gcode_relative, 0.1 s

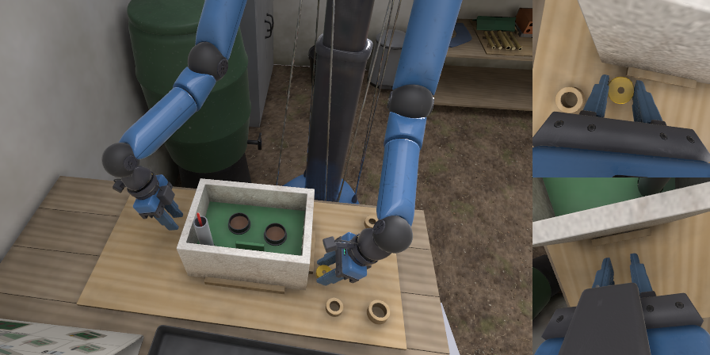R 591 -244 98, -7 30 -95, 97 24 0, 28. L 562 151 46, 14 -50 -85, -96 -27 0, 37. Base. Camera 968 183 850, -60 -26 -76, -38 93 -2

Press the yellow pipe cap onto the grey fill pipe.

T2 G91 G1 X-0.4 Y2.8 Z21.4 A0.0 B-0.1 C0.7 S0.9
